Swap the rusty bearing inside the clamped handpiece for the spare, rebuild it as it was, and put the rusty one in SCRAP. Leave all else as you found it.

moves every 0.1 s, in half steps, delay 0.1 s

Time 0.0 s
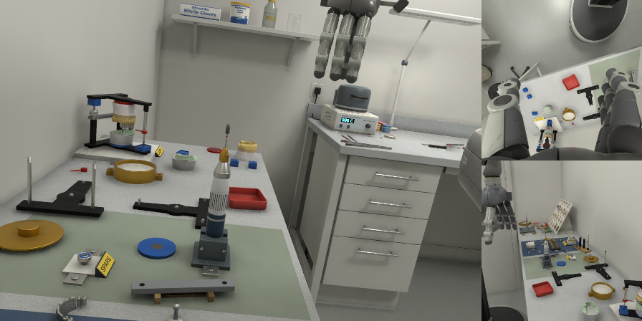C514 R554501463500600500468500405152t500408676i530590678m500590678r470590678e597393382

hold
Ri500503499r500503499
Ri500513494r500513494
Ri500520490r500520490
Ri500528483r500528483
Ri500522485r500522485
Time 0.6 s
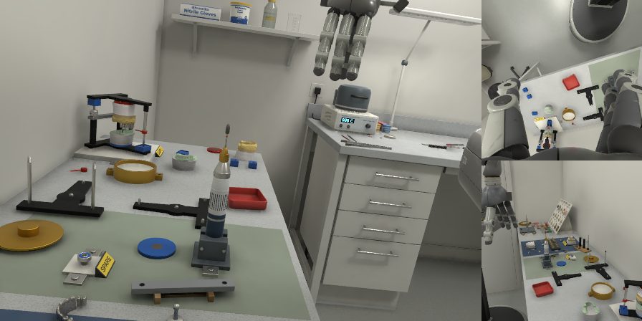C514 R554501463500600500468500405152t500408676i530601673m500590678r470601673e597393382

Ri500512491r500512491
Ri500506495r500506495
Ri500503497r500503497
Rt500501500m500499500
R491496488500508500500t500509500i500502498m500491500r500502498
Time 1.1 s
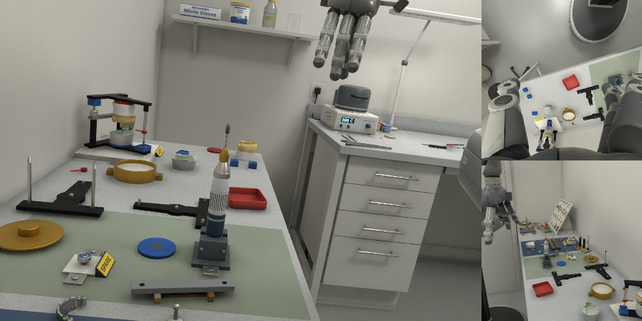C514 R554501463500600500468500405152t500407676i530622659m500590678r470622659e597393382

R477490471500518500500t500512500m500488500
R462488452500534500500t500511499m500489499
R450494436497550501500t500509499m500490499
R446500432496560503500t500508500m500489500
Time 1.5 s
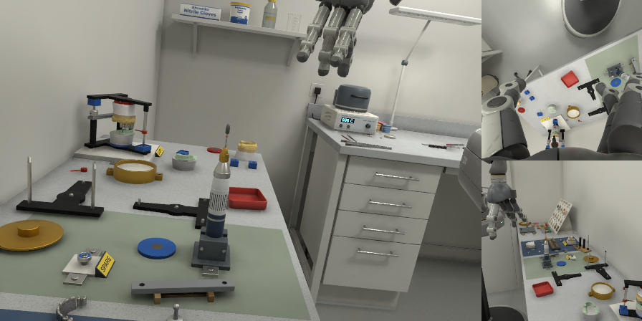C514 R548499455500600500449500414134t500419676i530622660m500577678r470622660e595392378

R446502432496568503500t500507500m500488500
R448502433499574502500t500507500m500488500
R446504432498578504500t500507500m500488500
R448506433498576504500t500507500m500488500
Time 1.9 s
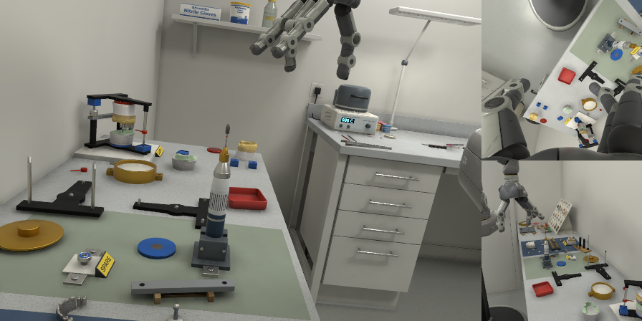C514 R536500440498600499413498452112t500428676i530622660m500563678r470622660e591390369

R450506436498576504500t500508500m500488500
R451506439498574504500t500509500m500488500
R452506437500572504500t500509500m500488500
R453508440500570504500t500510500m500488500
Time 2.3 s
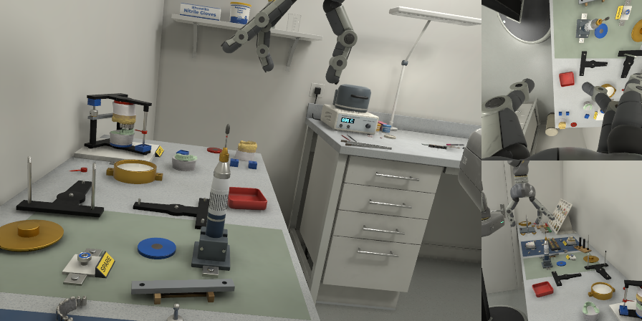C514 R525501426496600501400496507089t500436676i530622660m500548678r470622660e590389362

R454510438500566504500t500510500m500488500
R451510439501564503500t500510500m500488500
R449512438501562503500t500509500m500488500
R450514436501558503500t500511500m500488500
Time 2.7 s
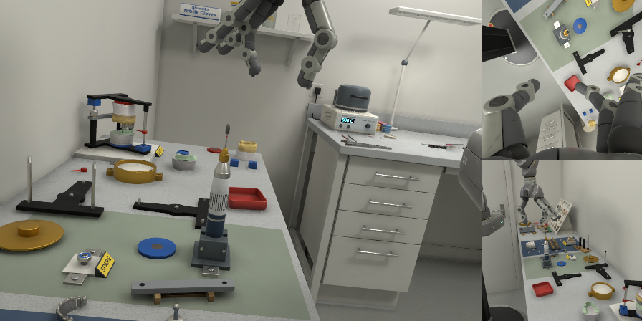C514 R514503412495600504417493555064t500447676i530622660m500534678r470622660e589389358

R456516447501544503500t500512500m500494500
R466518458499530502500t500512500m500495500
R481514476499516502500t500512499m500496500
Rt500513499
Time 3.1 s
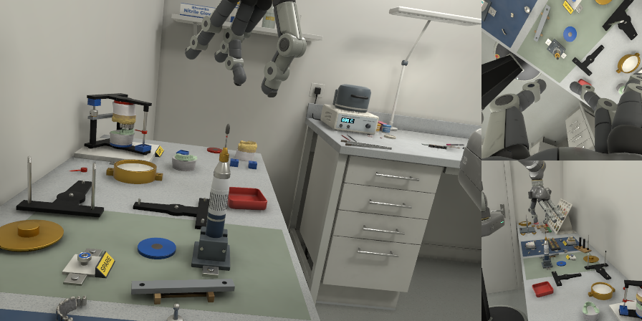C514 R506507401496600506437493577043t500459676i530622660m500525678r470622660e587389361

Rt500513500
Rt500501500m500498500
Rt500505499i500501499m500490497r500501499
Rt500505500i500503497m500501500r500503497
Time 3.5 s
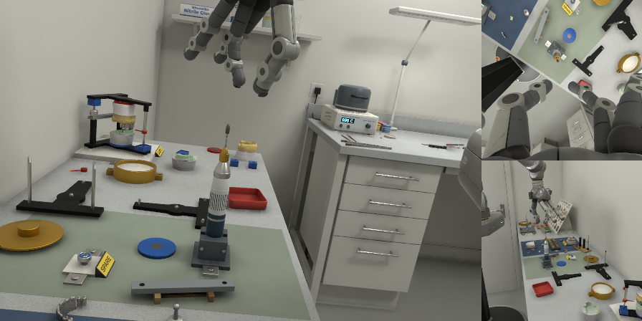C514 R506507401495600506437492577029t500469676i530622660m500522678r470622660e587389361

R500500500t500508498i500502498m500493497r500502498
Rt500501500i500504497m500505501r500504497
Rt500502500i500505496r500505496
Ri500503497m500505502r500503497
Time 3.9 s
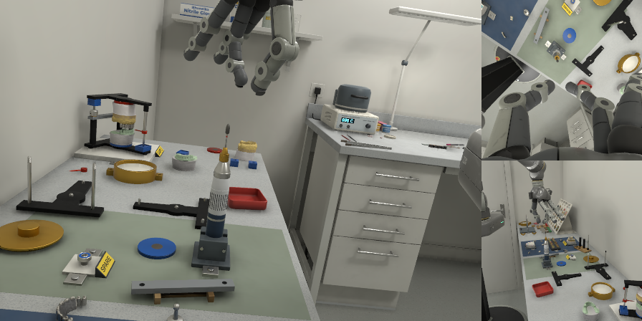C514 R506507401495600506437492577021t500474675i530622659m500519677r470622659e587389361

hold
Ri500501499r500501499
hold
Ri500504496r500504496
Ri500503497r500503497
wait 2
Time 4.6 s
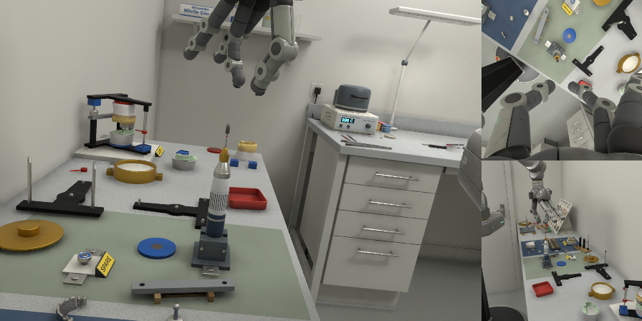C514 R506507401495600506437492577024t500475675i530623659m500522678r470622659e587389361

R494504494
R489510487
R483532481e490506535
R480554478e480510557
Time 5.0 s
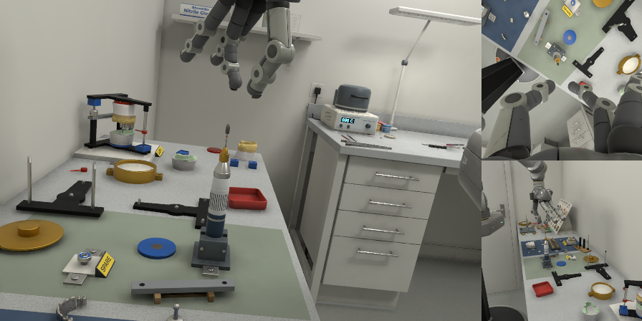C514 R504509399495600506437492577024t500475675i530623659m500522678r470622659e586390362

R482566483
R485568485
R492562489
R498554495
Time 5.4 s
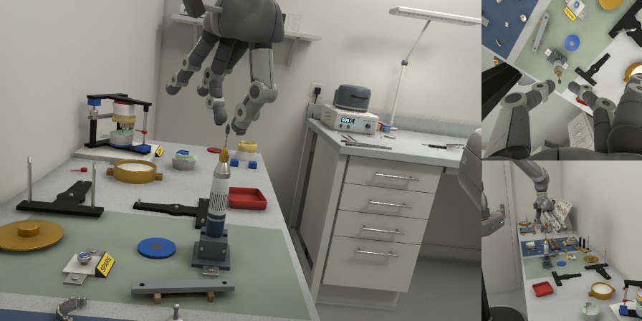C514 R500523396496600506437493577024t500475675i530622659m500522678r470622659e580393375

R502542501
R502528501
R500514500
R500504500
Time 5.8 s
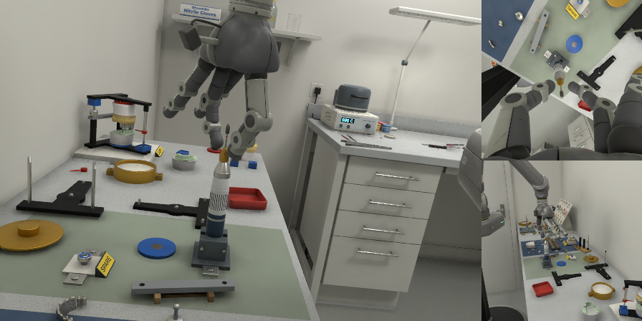C514 R500532395495600506437492577024t500475675i530622659m500522678r470622659e576395381

hold
hold
hold
R500512500
R500524500
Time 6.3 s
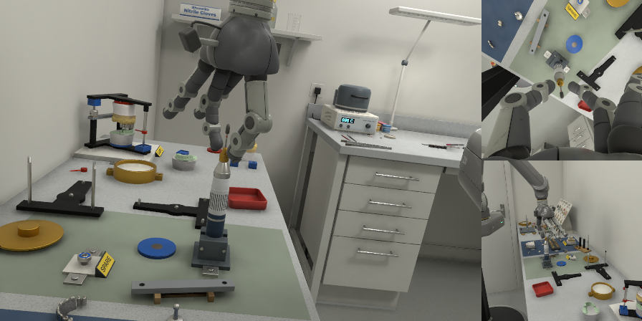C514 R500532396495600506437492577024t500475675i530622659m500522678r470622659e575395382

R498518499
hold
hold
hold
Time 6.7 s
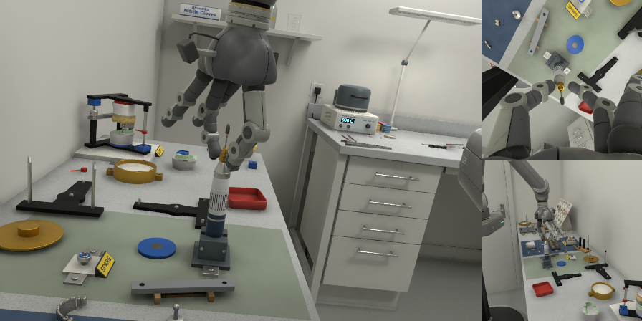C514 R500535395495600506437492577024t500475675i530622659m500522678r470622659e573397384

hold
hold
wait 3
Rt500504501i500502498m500495500r500502498
hold
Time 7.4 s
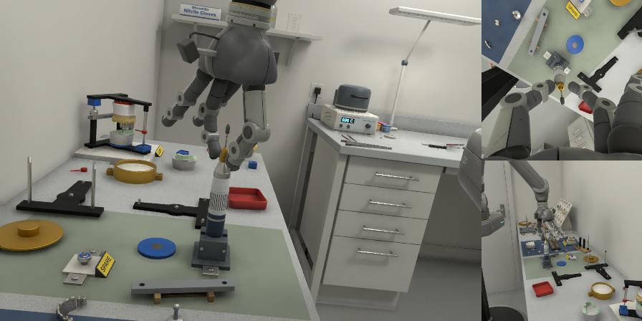C514 R500535395495600506437492577024t500476675i530622659m500522678r470622659e573396384

Rt500504500m500495500
Rt500506500m500495500
Rt500503500m500495500
Rt500501500m500495500
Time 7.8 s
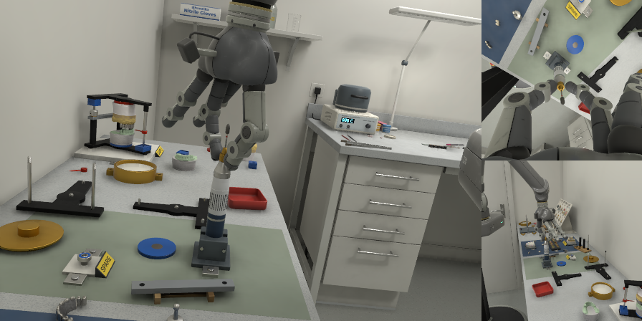C514 R500535395495600506437492577013t500480676i530621660m500516678r470621660e573396384

Rm500495500
Rt500507497m500491496
Rt500519492i500499500m500476488r500499500
Rt500529486i500496503m500463477r500496503
R500500500500488500500t500531484i500493505m500460474r500493505
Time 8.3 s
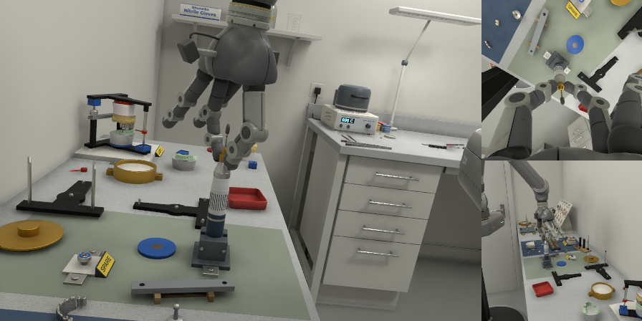C514 R500535395495600506437492577008t500481676i530620661m500512678r470620661e573397384

R499498502500468500500i500494504m500459474r500494504
R497498501500452500500t500529485i500496502r500497502e513504518
R497498501500448500500r500499500
R498498499500446500500i500502499
